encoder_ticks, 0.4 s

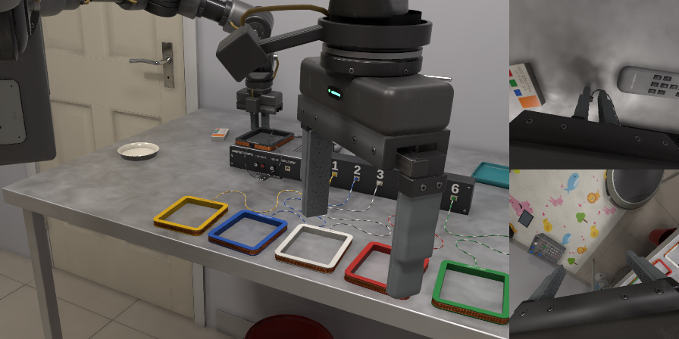R joints -1 117 4 127 -74 23 132, 340 -486 261, 0 0 -100, 0 100 0, 110. L joints 91 35 -117 60 -65 8 -22, 644 438 20, 6 4 -100, 63 -77 0, 16. Torso joints 798. Base. Camera 148 -772 444, 34 86 -37, 93 -37 1
2036,3380,2091,3497,1211,2311,3548,110,3080,2442,720,2732,1306,2144,1795,16,798,0,0,2048

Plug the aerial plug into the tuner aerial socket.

2036,3379,2090,3498,1210,2311,3548,110,3072,2445,720,2737,1315,2139,1791,16,798,0,0,2048
